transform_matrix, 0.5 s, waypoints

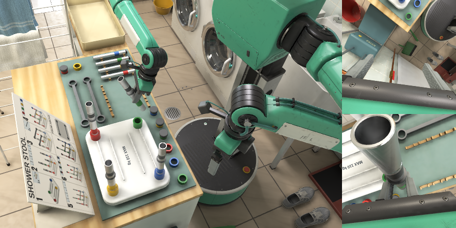R 532 -101 1006, 33 -13 -94, -37 -93 0, 25. L 524 372 1231, 0 -1 -100, -96 -26 1, 110. Base. Camera 921 592 1906, -41 -48 -78, -82 56 8
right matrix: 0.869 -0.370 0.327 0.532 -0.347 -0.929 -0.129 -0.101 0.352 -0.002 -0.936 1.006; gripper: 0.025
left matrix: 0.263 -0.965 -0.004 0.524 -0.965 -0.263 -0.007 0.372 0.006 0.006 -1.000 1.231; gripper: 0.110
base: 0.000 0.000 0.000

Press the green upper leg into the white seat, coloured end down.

right matrix: 0.685 -0.424 0.592 0.544 -0.321 -0.905 -0.278 -0.058 0.654 0.000 -0.756 1.010; gripper: 0.000
left matrix: 0.263 -0.965 -0.005 0.524 -0.965 -0.263 -0.008 0.372 0.006 0.006 -1.000 1.231
